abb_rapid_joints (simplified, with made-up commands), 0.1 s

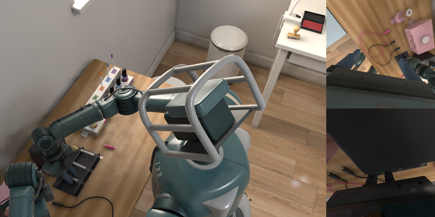R joints 70 4 -79 60 86 -98 59, 457 9 21, -36 3 -93, -6 -100 0, 18. L joints 111 56 -93 116 -73 98 -74, 389 228 244, -1 -1 -100, 71 -70 0, 110. Torso joints 364. Base. Camera -20 518 1234, 19 -60 -78, -94 -35 5
T_ROB_R: MoveAbsJ [69.8,3.7,-79.5,59.8,86.1,-98.3,59.2], v10, fine, tool0;
T_ROB_R: g_MoveTo 17.8;
T_ROB_L: MoveAbsJ [110.8,56.5,-92.9,115.8,-72.8,97.8,-74.1], v10, fine, tool0;
T_ROB_L: g_MoveTo 110.0;
Set_torso [364.4];
Set_base [0.0,0.0,0.0];

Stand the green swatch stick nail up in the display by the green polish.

T_ROB_R: g_MoveTo 7.8;
